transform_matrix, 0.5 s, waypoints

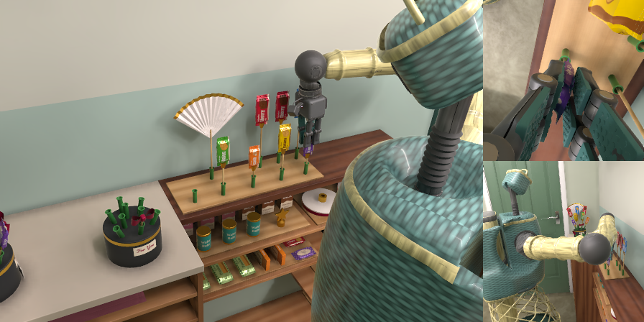R 517 -362 134, -5 -10 -99, 93 -36 -1, 11. Camera -127 655 815, 56 -62 -54, -73 -68 4
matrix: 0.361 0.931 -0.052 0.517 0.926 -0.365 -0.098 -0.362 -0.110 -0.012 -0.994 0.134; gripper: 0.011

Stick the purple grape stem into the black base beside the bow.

matrix: 0.352 0.934 -0.051 0.513 0.927 -0.356 -0.115 -0.356 -0.126 -0.007 -0.992 0.205; gripper: 0.008
